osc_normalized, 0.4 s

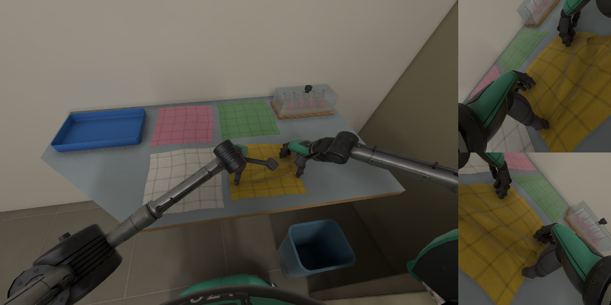R 460 -291 15, 1 0 -100, 97 24 1, 77, tips 15 2 125, 21 94 125, 4 94 125, -12 94 122, -28 94 108. L 470 -109 14, 2 -1 -100, -94 35 -2, 87, tips 15 8 123, 21 -94 125, 4 -94 125, -12 -94 121, -28 -96 107. Base. Head -9 46. Camera 107 -12 539, 64 -10 -76, -15 -99 1

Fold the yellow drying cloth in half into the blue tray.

[0.000, 0.000, 0.000, 0.000, 0.000, 0.000, 0.07, 0.006, 0.146, -0.002, 0.000, -0.080, 0.001, 0.000, -0.047, 0.000, 0.000, -0.042, 0.000, -0.001, -0.036, 0.009, 0.000, 0.000, 0.000, 0.000, 0.000, 0.000, 0.22, 0.008, -0.244, 0.005, 0.000, 0.105, 0.008, 0.000, 0.054, -0.001, 0.000, 0.044, 0.000, 0.005, 0.044, 0.012, -0.002, 0.000, -0.001, 0.000, 0.000]
